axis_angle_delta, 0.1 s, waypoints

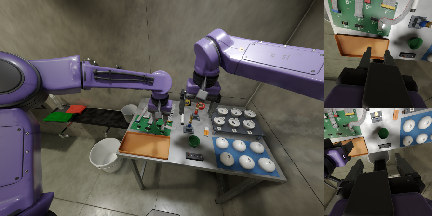R 454 -64 262, 0 0 -100, 0 -100 0, 94. L 489 75 144, 1 0 -100, -9 -100 0, 39. Camera 132 13 558, 73 11 -67, 15 -99 0

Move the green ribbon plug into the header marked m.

right position: 0.0 0.0 0.0
left position: -0.2 0.0 0.2; rotation: 0.15 0.75 0.64 1.1
